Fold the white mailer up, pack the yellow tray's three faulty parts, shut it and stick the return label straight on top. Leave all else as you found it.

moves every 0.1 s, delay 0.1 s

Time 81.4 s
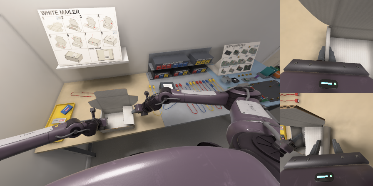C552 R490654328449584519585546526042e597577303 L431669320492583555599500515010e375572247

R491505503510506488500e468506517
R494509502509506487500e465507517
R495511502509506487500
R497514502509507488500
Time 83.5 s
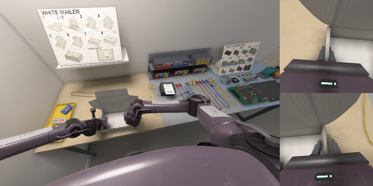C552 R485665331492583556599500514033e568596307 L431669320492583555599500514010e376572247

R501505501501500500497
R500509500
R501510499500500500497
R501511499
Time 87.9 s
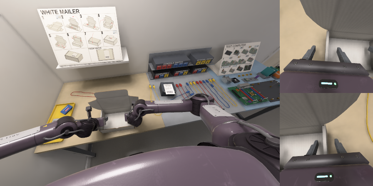C552 R486665328486584552598506517055e572595306 L432655315493583555599500513073e374567241

R506471486492491515500e544468499 L471481479491515512500
R510468485490489516500 L452497483485524518500
R521464491492482515500 L443505486482527520500
R531462500496475513500 L442506487481528518500
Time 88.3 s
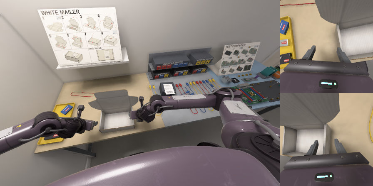C552 R489652323460584537591530530055e591582306 L416649307488590543597520485073e370559231

R541465511502470509500 L442506486481529516500
R546471519508467505500 L443506486481530515500
R546474522512467505500 L442507486480531513500
R540478525514467506500 L442507487479531511500
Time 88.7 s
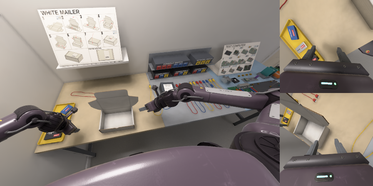C552 R507637329438577518563535569055e615565289 L390652301481596522573529438073e369556225

R517488537515468507500 L442507487478531509500
R492499548515469508500 L444506488479530507500e501497516
R477505550517470509500e465515546 L452506491482525505500
R473506543517472510500e460510545 L464504493486519503500
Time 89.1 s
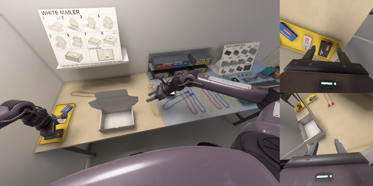C552 R511633347425566501519521596055e615563290 L365655295475597501534510406073e369555229

R472504525515477509500 L481502493492511502500
R472502507512483507500 L495499496498504501500
R483501498507491504500
R496500498503498502500
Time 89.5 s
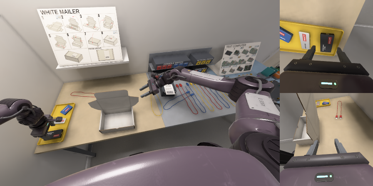C552 R499635356419558488486501599055e601567304 L358656293473596495520500402073e370555231

hold
hold
hold
hold
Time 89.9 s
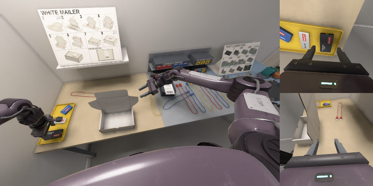C552 R499635356419557489486500599055e600567305 L358656293473596495520500402073e370555231

hold
L502499498
hold
hold
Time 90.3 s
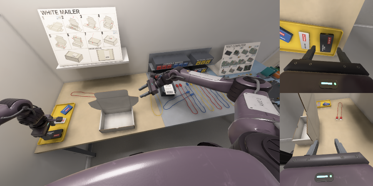C552 R499635356419557489486500599055e600567305 L358656293473596495520501402073e370555231

hold
L494508498
L488516497
L487519497
L489518498
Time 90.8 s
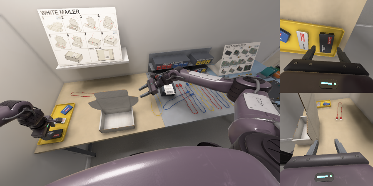C552 R499636356419557489486500599055e600567305 L355660293473596495520500402073e370556232

L494516499
L499513500
L501511499
L502510499
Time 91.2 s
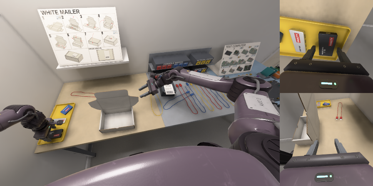C552 R499636356419557489486500599055e600567305 L352667293473596495520500402073e371558234

hold
L501501499
hold
hold
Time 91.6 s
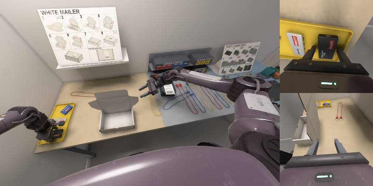C552 R499636356419557489486500599055e600567305 L352670293473596495520501402073e371560235

hold
hold
L501498499
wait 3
L501499499500500500496
hold
hold
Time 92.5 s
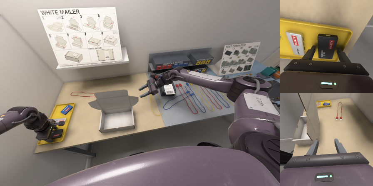C552 R499636356419557489486500599055e600567305 L352670292473596495520500402073e371559235

hold
L501499499500500500496
hold
L501499499500500500496
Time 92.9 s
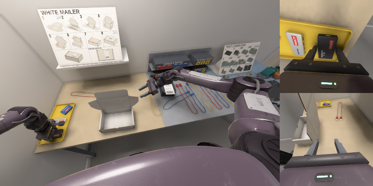C552 R499636356419557489486500599055e600567305 L352670292473596495520500402065e371559235

hold
L501499499500500500496
hold
L500499499500500500496
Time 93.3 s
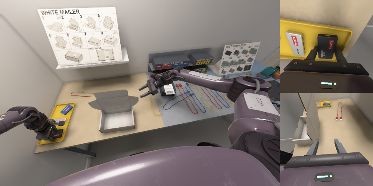C552 R499636356419557489486500599055e600567305 L352670292473596495520500402057e371559235

hold
L501499500500500501496
hold
L503493499
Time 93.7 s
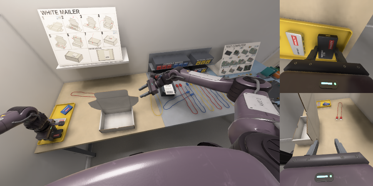C552 R499636356419557489486500599055e600567305 L352670292473596495520500402056e371560235

L507482500
L508472496500501500500
L505467488500504500500
L508470488500512500500
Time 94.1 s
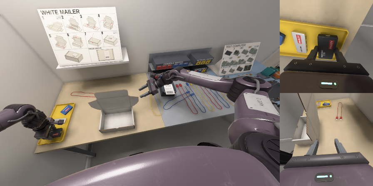C552 R499636356419557489486500599055e600567305 L354664292473596495519500402056e370557232

L517477498500524500500
L524484508500532500500
L527488512500534500500
L527489513500534500500
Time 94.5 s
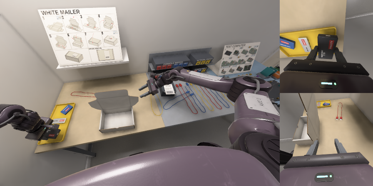C552 R499635356419557489486500599055e600567305 L361653291473596504487500401056e369554222

L527489512500534500500
L533490511500533500500
L545491512500532500500
L553494511500528500500
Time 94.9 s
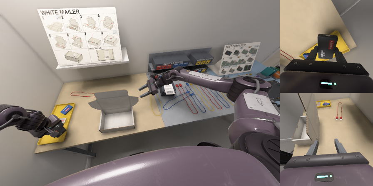C552 R499636356419557489486500599055e600567305 L373649297478596517439500421056e369554219

L558497510500522500500e499500524
L560498510500519500500e500499532
L560498510500519500500e503501537
L559499508500519499500e506501538
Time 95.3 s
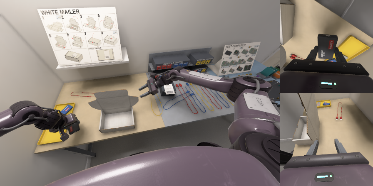C552 R499635356419557489486500599055e600567305 L398647302485596524414500448056e369554228

L559498508500519499500e510501542
L559498509500517500500e513503548
L560499510500515500500e520504553
L560499510500511500500e524504555
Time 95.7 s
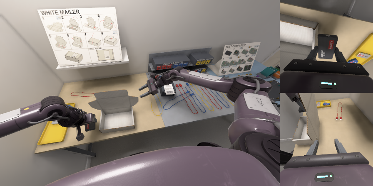C552 R499636356419557489486500599055e600567305 L424647307493596527403500474056e373555246

L559499511500506500500e532505556
L558500512e538508554
R500499498 L558500512e545506551
L553500510e546496545
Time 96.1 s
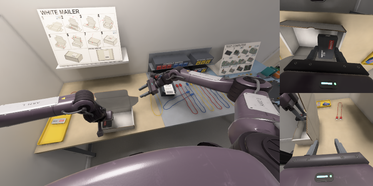C552 R499635356419557489486500599055e599567305 L450647312496596527401500485056e387557270

L543499508e540491534
L528499505
L511499501
hold
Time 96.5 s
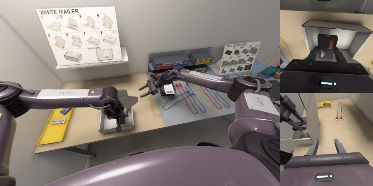C552 R499635356418557489486500599055e599567304 L468647316495596527401499485056e403555285

L498499498
hold
L500506502
L498518508
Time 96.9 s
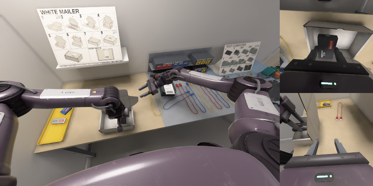C552 R499635356419557489486500599055e600567305 L469647316496596527401500485056e405555286

L497528510
L498532506
L499530501
L499526499
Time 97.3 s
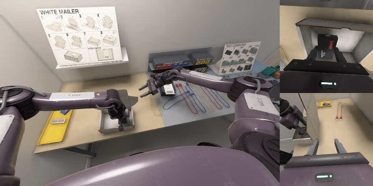C552 R499635356419557489486500599055e599567304 L469659320495596527401499485056e406561286

L499521498
L499516498
L499509499
hold
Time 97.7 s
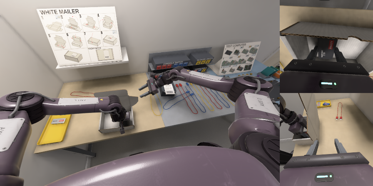C552 R499635356419557489486500599055e599567304 L468669320495596527401500485056e407567285

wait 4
L499499498
hold
hold
L499499499
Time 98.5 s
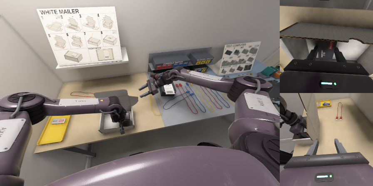C552 R499635356419557489486500599055e599567304 L468670320496596527401500485056e407567285

hold
L499499499501500500510
L499499499501500500507
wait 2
L500497498
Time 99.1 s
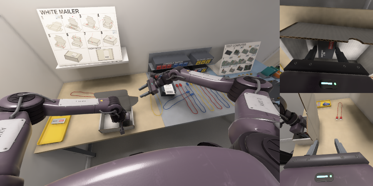C552 R499635356419557489486500599055e599567304 L468670320496596528401500485063e407567285

L500486497
L499474496
L495464494e491478499
L489460492
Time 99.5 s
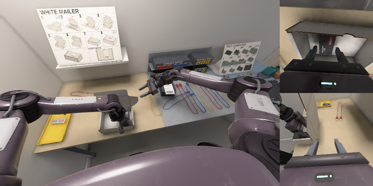C552 R499635356419557489486500599055e599567304 L468662319496596528401500485063e405565285

L473468488
L456479485
L445486484
L442491483
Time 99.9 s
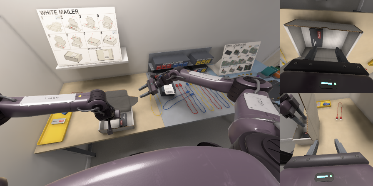C552 R499635356419557489486500599055e599567304 L454649314496596528401500485063e393556277

L441494483499498500500
L441495485499494500500e468493446
L440497487500489500500e476495446
L440499489500486500500e482498450
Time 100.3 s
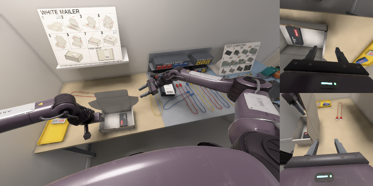C552 R499635356419557489486500599055e600567305 L428647307494596527402500479063e376552253

L440501489500483500500e487500455
L440500489500482500500e492500459
L440500489500482501500
L440501489500482501500
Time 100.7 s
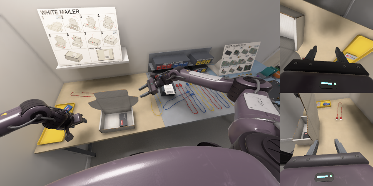C552 R499635356419557489486500599055e600567305 L401647303488596525411501455063e370552231

L441501490500481500500
L442502493500478500500
L448505502500473500500
L455508510500468501500
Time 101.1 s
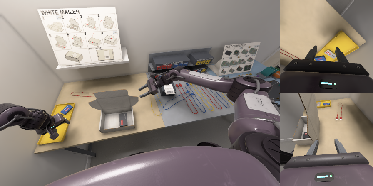C552 R499635356419557489486500599055e600567305 L375648300481596520430501428063e369553220

L463509515500465501500
L468510517500465501500e504499544
L469510517500466500500
L471508518500467501500
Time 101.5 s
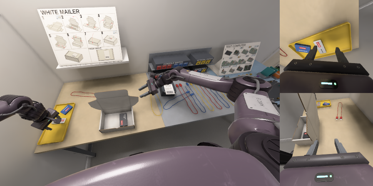C552 R499635356419557489486500599055e600567305 L358653306474596507475500403063e370553233

L486508520500476501500
L500506523500486500500
L504502515500493500500
hold
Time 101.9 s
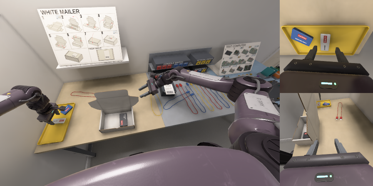C552 R499635356419557489486500599055e600567305 L353657316473596498507500400063e375555249

hold
hold
hold
hold
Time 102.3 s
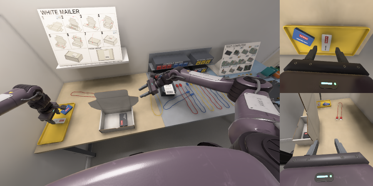C552 R499635356419557489486500599055e600567305 L353657316473596498508500400063e375556251

L502500500
hold
hold
hold
